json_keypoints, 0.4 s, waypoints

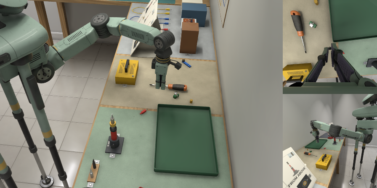R 572 -456 136, -1 1 -100, -88 -48 0, 8. Base. Camera -290 -1069 1038, 56 48 -67, 65 -76 0
{"arm": {"points": [572.8, -456.7, 256.2, 583.9, -449.1, 136.2, 559.7, -462.2, 136.2]}, "base": [0.0, 0.0, 0.000]}

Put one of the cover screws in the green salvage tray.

{"arm": {"points": [532.8, -593.5, 235.3, 541.2, -588.6, 115.3, 523.6, -598.1, 115.3]}, "base": [0.0, 0.1, 0.000]}
